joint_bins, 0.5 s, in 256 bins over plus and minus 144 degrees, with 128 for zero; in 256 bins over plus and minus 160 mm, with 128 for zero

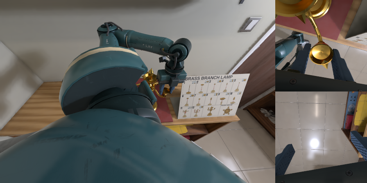R joints 139 43 -100 115 -48 97 -109, 319 -148 488, 0 0 -100, 0 100 0, 110. L joints 109 88 -107 138 -88 91 128, 286 320 268, 0 -1 -100, 98 -20 0, 40. Torso joints 492. Base. Head 72 49. Camera 54 74 617, 21 62 -75, 95 -32 0

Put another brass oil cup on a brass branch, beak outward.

128 128 128 128 128 128 128 255 128 128 128 128 128 128 128 3 128 128 128 128 128 128
